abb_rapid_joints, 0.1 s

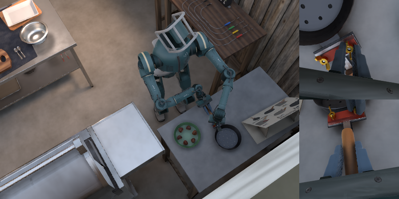R joints 72 3 -95 100 17 -86 -89, 487 106 954, 80 16 -58, 19 -98 -1, 23. L joints 85 14 -85 57 -97 91 10, 588 96 958, 0 0 -100, -54 -84 0, 13. Torso joints 415. Base. Camera 1058 -484 2849, -40 10 -91, 37 93 -6
T_ROB_R: MoveAbsJ [71.9,3.4,-94.6,100.4,16.8,-85.9,-89.5], vmax, fine, tool0;
T_ROB_R: g_MoveTo 22.8;
T_ROB_L: MoveAbsJ [84.7,14.1,-84.5,57.3,-96.8,90.8,10.3], vmax, fine, tool0;
T_ROB_L: g_MoveTo 13.0;
Set_torso [415.4];
Set_base [0.0,0.0,0.0];

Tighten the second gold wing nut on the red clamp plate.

T_ROB_R: MoveAbsJ [72.0,3.5,-94.8,100.4,16.7,-85.5,-89.9], vmax, fine, tool0;
T_ROB_R: g_MoveTo 0.0;
T_ROB_L: MoveAbsJ [85.1,14.2,-85.3,57.1,-96.2,90.3,-16.3], vmax, fine, tool0;
T_ROB_L: g_MoveTo 0.3;
Set_base [-0.1,0.0,0.0];
